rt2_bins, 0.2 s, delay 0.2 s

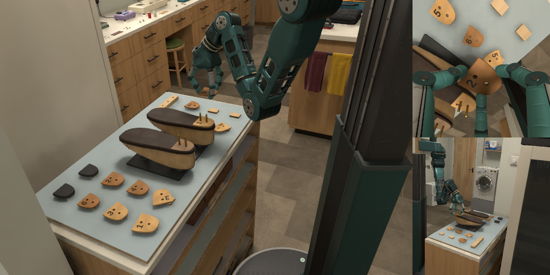R 316 -296 169, 0 0 -100, -97 23 0, 49, tips 0 -32 152, 29 17 152, -29 17 152. Base. Camera 243 709 664, 7 -82 -57, -100 -5 -5

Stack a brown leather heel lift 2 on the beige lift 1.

0 130 157 128 128 128 123 195 128 128 128 128 128 128 128 128 128 128 128 128
